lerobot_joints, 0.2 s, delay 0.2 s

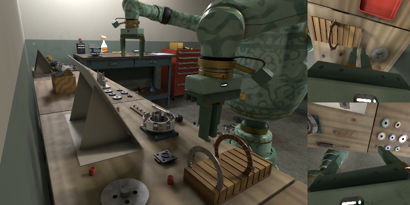R joints 123 58 -112 92 -112 110 -25, 501 -367 261, 0 0 -100, 36 -93 1, 110. L joints 109 28 -120 61 137 -87 -36, 613 260 156, 1 0 -100, 100 2 1, 13. Torso joints 330. Base. Camera 907 526 342, -49 -82 -31, -86 51 2
{"right_j1.pos": 123.2, "right_j2.pos": 58.1, "right_j3.pos": -111.7, "right_j4.pos": 92.1, "right_j5.pos": -112.3, "right_j6.pos": 109.7, "right_j7.pos": -24.8, "right_grip.pos": 100, "left_j1.pos": 109.0, "left_j2.pos": 27.8, "left_j3.pos": -120.4, "left_j4.pos": 61.3, "left_j5.pos": 137.0, "left_j6.pos": -87.2, "left_j7.pos": -36.0, "left_grip.pos": 12, "t1.pos": 330.1, "forward.pos": 0.0, "left.pos": 0.0, "turn_left.pos": 0.0}

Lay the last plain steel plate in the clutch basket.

{"right_j1.pos": 123.1, "right_j2.pos": 58.0, "right_j3.pos": -111.7, "right_j4.pos": 92.0, "right_j5.pos": -112.3, "right_j6.pos": 109.7, "right_j7.pos": -24.8, "right_grip.pos": 100, "left_j1.pos": 106.8, "left_j2.pos": 27.7, "left_j3.pos": -120.2, "left_j4.pos": 60.8, "left_j5.pos": 135.2, "left_j6.pos": -85.2, "left_j7.pos": -36.7, "left_grip.pos": 12, "t1.pos": 330.1, "forward.pos": 0.0, "left.pos": 0.1, "turn_left.pos": 0.0}
